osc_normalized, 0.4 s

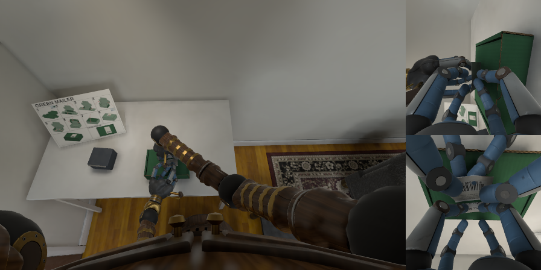R 565 161 99, 13 0 -99, 71 70 10, 42, tips 0 -29 179, 30 -1 179, 0 32 179, -33 0 179. L 469 161 119, 93 -26 -25, -36 -69 -63, 35, tips 0 25 179, 28 -1 179, 0 -29 180, -9 5 178. Base. Camera 97 -2 1140, 48 -3 -88, -6 -100 0

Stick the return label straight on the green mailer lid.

[0.001, 0.002, -0.001, 0.000, 0.000, 0.000, 0.45, 0.000, -0.032, -0.010, 0.038, -0.002, -0.004, 0.000, 0.000, 0.000, 0.000, 0.000, 0.000, -0.070, 0.003, 0.001, 0.000, 0.000, 0.000, 0.65, 0.000, 0.000, 0.000, 0.000, 0.000, 0.000, 0.000, 0.000, 0.000, -0.103, -0.103, 0.021, 0.000, 0.000, 0.000]
